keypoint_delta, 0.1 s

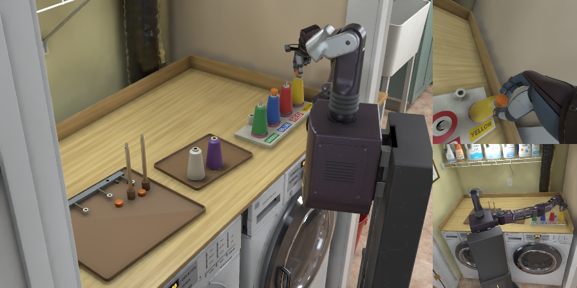R 298 904 1994, 0 100 0, -6 0 100, 30, tips 13 18 105, 20 60 105, 6 61 105, -8 34 54, -18 33 49. Base. Camera 1054, 0 52 85, 100 0 0

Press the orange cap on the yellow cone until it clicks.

R500496500500500496500500505t500500500i500501500m500501500r500500502l500500500 B500500500
